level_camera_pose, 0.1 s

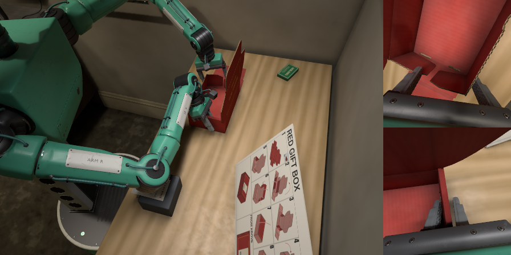R 10 870 653, 42 85 -32, -34 -18 -92, 23. L 34 840 892, 23 97 -4, -96 24 17, 96. Base. Camera 905, -7 80 60, 100 8 0
R502717413542585468466482408023 L509710473523597496404524517096 B500500500

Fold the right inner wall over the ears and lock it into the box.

R502718413542585468466481408020 L508712473520598497404521517095
